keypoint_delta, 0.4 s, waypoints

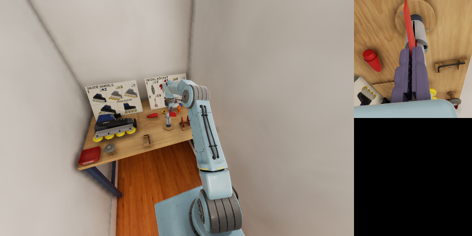R -45 572 717, 2 100 -1, 32 -1 -95, 2. Camera 743, 0 67 74, 100 0 0

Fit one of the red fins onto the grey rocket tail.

R500529500501499496498499504
